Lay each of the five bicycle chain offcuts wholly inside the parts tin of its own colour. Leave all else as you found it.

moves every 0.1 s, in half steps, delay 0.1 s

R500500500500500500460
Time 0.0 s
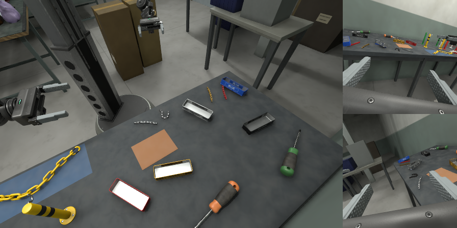C552 R413585335595507530529510405110e334516321 L470595462515507401401500485110e450547579

R510504501500504503460
R526510505500510508460
R547518510502518516500
R565526514502524521460
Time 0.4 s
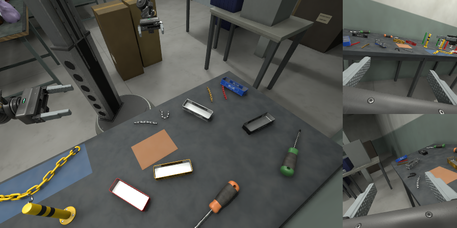C552 R418587336596512524522511403080e335516320 L470595462515507401401500485110e450547579

R574532516500528525468
R575534518500530528500
R574532516500530528500
R574532516502530527500
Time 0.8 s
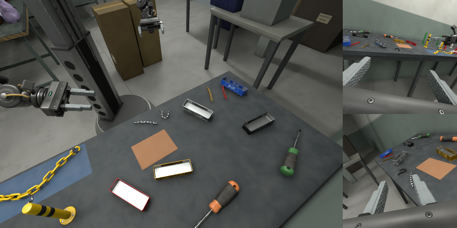C552 R433594340596529504500514401048e338520321 L470595462515507401401500485110e450547579

R574532516502530527500
R571532516502530527500
R569532518500530528500
R571534519500530528500
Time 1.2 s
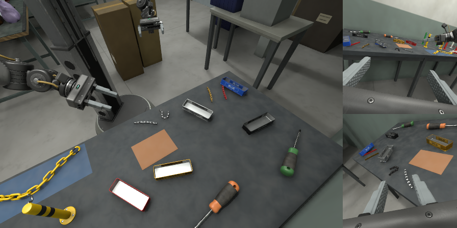C552 R448600343588546485477512404048e343534327 L470595462515507401401500485110e450547579

R572532518503530528500
R571532516502530527500
R572532518502530527500
R572536521502528527500
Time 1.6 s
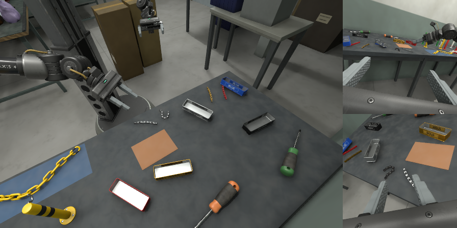C552 R463607347573561468455507411048e355553340 L470595462515507401401500484110e450547579

R577538525502526524500
R578542526502520518500
R569538523500514511500
R552532515500508506500
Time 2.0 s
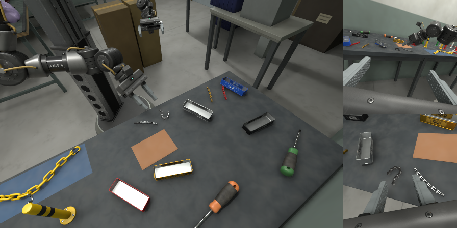C552 R477614351559570460443501418048e371565353 L470595462515507401401500484110e450547579

R531520508
R513508504
hold
hold
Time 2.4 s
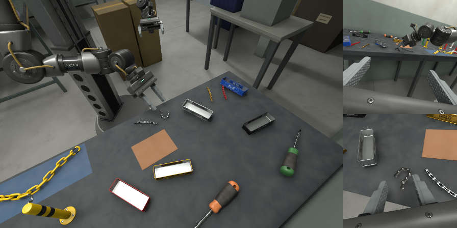C552 R483618353557571458441500419048e380569358 L470595462515507401401500485110e450547579

hold
R500502500500500500488
R500504497500504500500
R501508496500506500500
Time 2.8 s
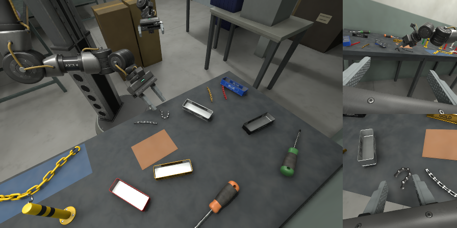C552 R483618353557571458440500420041e380569359 L470595462515507401401500485110e450547579

R504510496500508500500
R504512496500508500500
R504510496500510500500
R504510496500510500500
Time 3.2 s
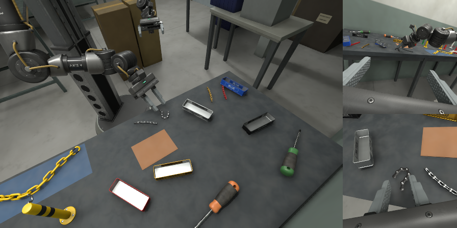C552 R484620352554571455436500423036e383570361 L470595462515507401401500485110e450547579

R504510496500508500500
R503510494500506500500
R501512496500506500500
R500512497
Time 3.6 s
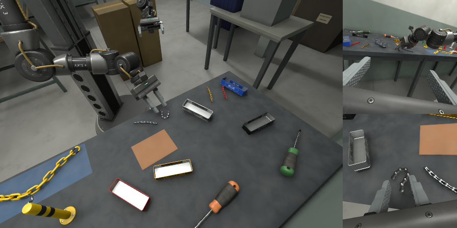C552 R484623351552571452432500427036e385571363 L470595462515507401401500485110e450547579

R500512500
R500512500
R500512500
R500512500
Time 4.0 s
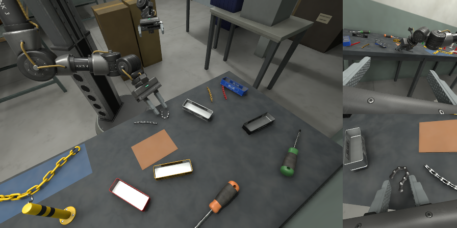C552 R484625351552571452432500427036e386571364 L470595462515507401401500485110e450547579

R500512500
R500510500
R500500500
hold
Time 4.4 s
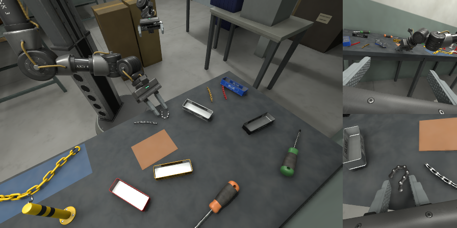C552 R484626351552570451431500427036e386571365 L470595462515507401401500485110e450547579

hold
hold
hold
hold
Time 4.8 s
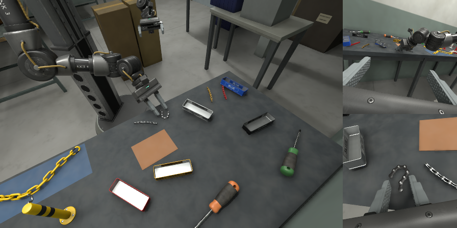C552 R484626351552571452432500427036e386571365 L470595462515507401401500485110e450547579

R500500500500500500464
hold
R500500500
hold
hold
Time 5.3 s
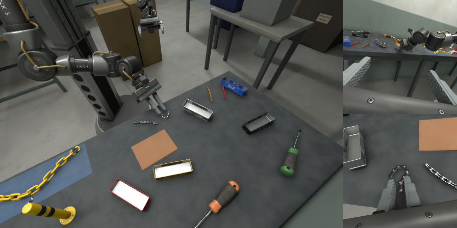C552 R484626351552571452432500427007e386571364 L470595462515507401401500485110e450547579

hold
hold
hold
R500484500
R501464499
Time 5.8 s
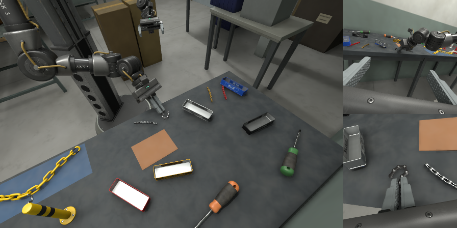C552 R484626351552571452432500427006e386571364 L470595462515507401401500485110e450547579

R507444493500496500500e508484458
R513430490500490500500e511476441
R522424483500484500500
R530426479501480501500
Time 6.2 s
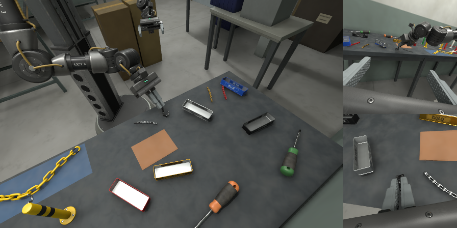C552 R486614350554571454435500424006e387567354 L470595462515507401401500485110e450547579

R535428476500478500500
R535428476500476500500
R530442479500478500500
R520458483500484500500
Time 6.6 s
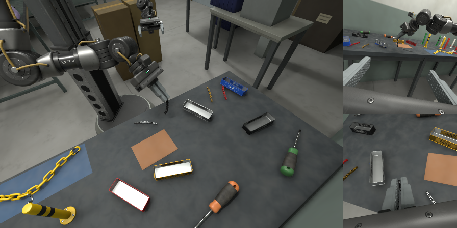C552 R493599345560571463447500415006e385565350 L470595462515507401401500485110e450547579

R508478491
hold
hold
hold
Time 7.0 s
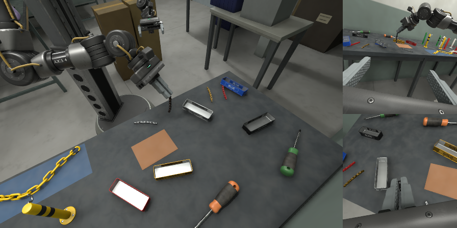C552 R495595343562571466452500412006e384566352 L470595462515507401401500485110e450547579

R500500500500498500500
hold
hold
hold
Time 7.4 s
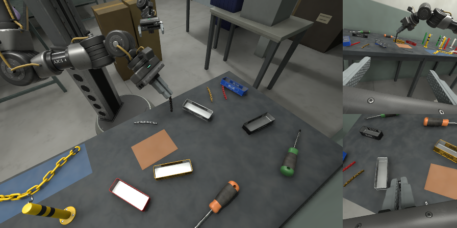C552 R495596343562571466452500412006e384566352 L470595462515507401401500485110e450547579

hold
hold
hold
hold
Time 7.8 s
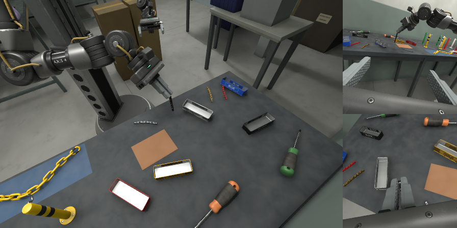C552 R495596343562571466452500412006e384566352 L470595462515507401401500485110e450547579

hold
hold
hold
hold
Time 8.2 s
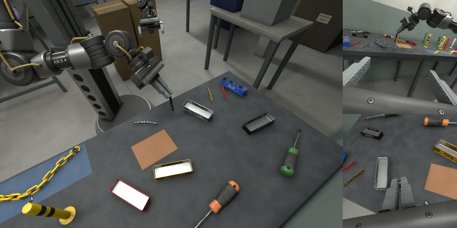C552 R495596343562571466452500412006e384566352 L470595462515507401401500485110e450547579

hold
hold
hold
hold
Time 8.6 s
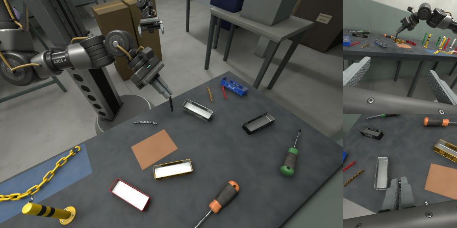C552 R495596343562571466452500412006e384566352 L470595462515507401401500485110e450547579

hold
hold
hold
hold
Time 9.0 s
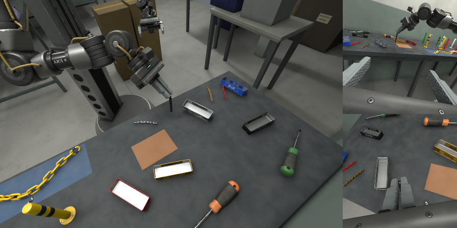C552 R495596343562571466452500412006e384566352 L470595462515507401401500485110e450547579

hold
hold
hold
hold
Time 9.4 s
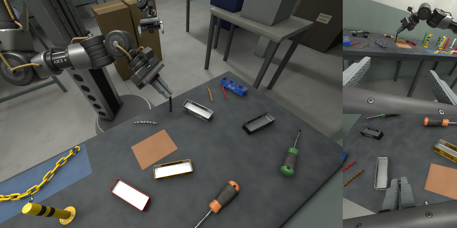C552 R495596343562571466452500412006e384566352 L470595462515507401401500485110e450547579

R500498500e501506507 L500504500
Re501512507 L500510500e500510500
Re503518506 L500516500e500516500
Re504522501 L500520500e500520500
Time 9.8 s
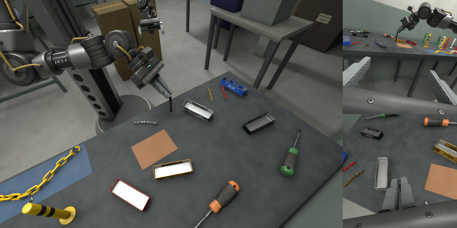C552 R495595343562571466452500412006e384568353 L470596462515507401401500485110e450549579

Re506528506 L500524500e500526500
Re509536508 L500530500e500532500
Re510544515 L500534500e500536500
Re513550521 L500538500e500540500
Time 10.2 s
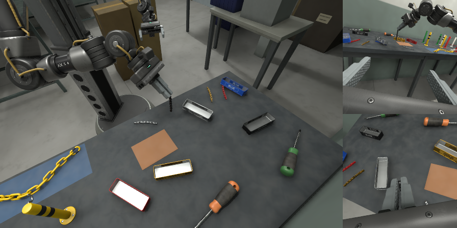C552 R495595343562571466452500412006e385575355 L470602462515507401401500485110e450555579

R501498501e516554530 L500540500e500542500
Re522558538 L500544500e500544500
Re526560545 L500546500e500544500
Re530560549 L500546500e500544500
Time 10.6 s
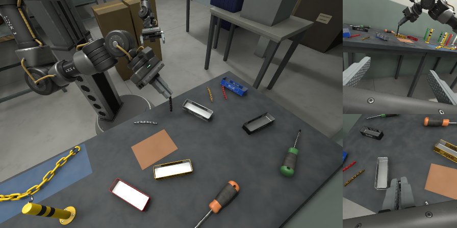C552 R495595344562571466452500412006e389587363 L470610462515507401401500485110e450564579

Re533556549 L500546500e500544500
Re534552545 L500546500e500544500
Re537548539 L500544500e500544500
Re537546531 L500542500e500542500
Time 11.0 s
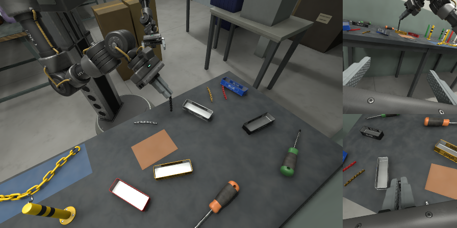C552 R495595344562571466453500412006e396598373 L470620462515507401401500485110e450573578

Re538544527 L500540500e500542503
Re536540521 L500536500e500538503
R500500500e528530511 L500530500e501532501
Re523524505 L500526500e501526501
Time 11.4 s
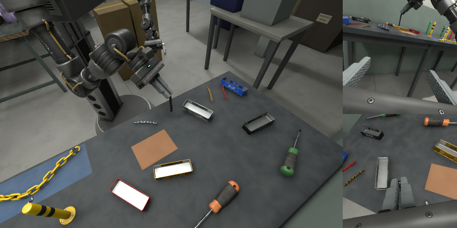C552 R495595344562571466453500412006e403606378 L470628462515507401401500485110e450581579

R499502499e517518503 L500522500e500522500
Re513514504 L500516500e500516500
L499510501e500510500
hold
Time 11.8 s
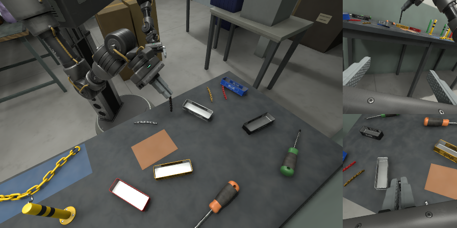C552 R495595343562571466452500412006e406609379 L470632462515507401401500485110e450585579

hold
hold
hold
hold
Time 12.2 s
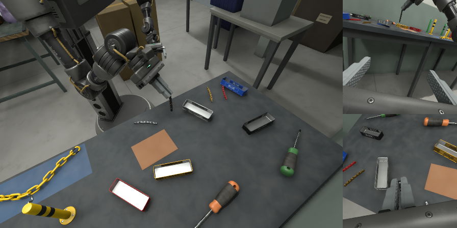C552 R495595343562571466452500412006e406609379 L470632462515507401401500485110e450585579

hold
hold
R513500498
R528498497500500497500
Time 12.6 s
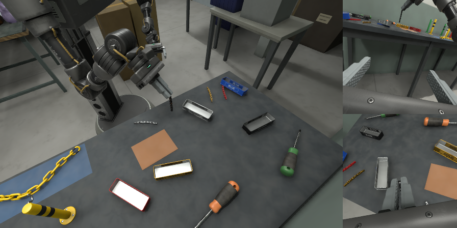C552 R495596343562571466452500412006e407609379 L470632462515507401401500485110e450585579

R552494495499498496500
R573494494497494494500
R595492489497494492500
R609490489497494489500
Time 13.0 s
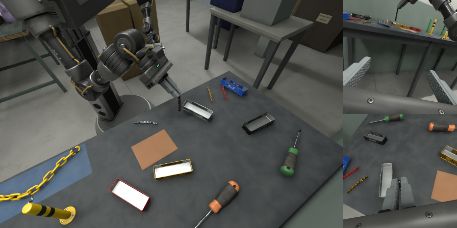C552 R507595342564569467454500411006e414605372 L470632462515507401401500485110e450585579

R614488489496492487500
R614488489494492489500
R616488491496492490500
R614488489496492490500
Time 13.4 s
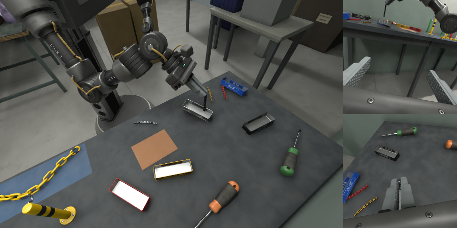C552 R530592340571563467458500409006e426596360 L470632462515507401401500484110e450585579

R616490491497492489500
R616488491496494487500
R616488491496494487500
R613488491494492489500
